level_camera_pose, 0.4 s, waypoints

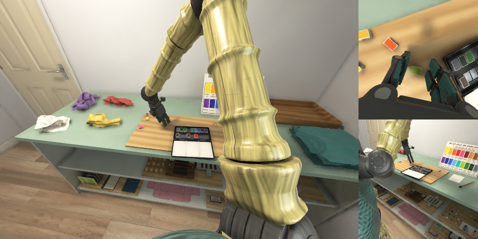R -100 515 698, 25 94 24, 69 0 -73, 46. Base. Head -40 36. Camera 573, 0 59 81, 100 0 0
R475629424525594524569500427046 B500500500 E500500

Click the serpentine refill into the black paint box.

R475632425524594524569501427046
